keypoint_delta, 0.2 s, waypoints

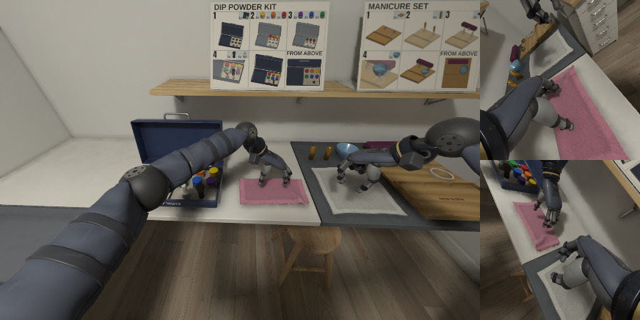R 324 344 352, 0 100 0, -54 0 84, 30, tips 15 24 124, 24 69 126, 7 69 126, -10 40 66, -21 39 59. L 120 438 457, -1 100 0, -100 -1 -2, 78, tips 15 -4 127, 21 -93 127, 4 -100 126, -12 -99 122, -28 -99 105. Base. Head -4 36. Camera 497, 0 59 81, 100 0 0

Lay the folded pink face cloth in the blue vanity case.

R500500500502500496497500504t500500500i500500500m500501500r500500499l500500500 L501507499495500501505500500t500509498i500497499m500503500r500503500l500502500 B500500500
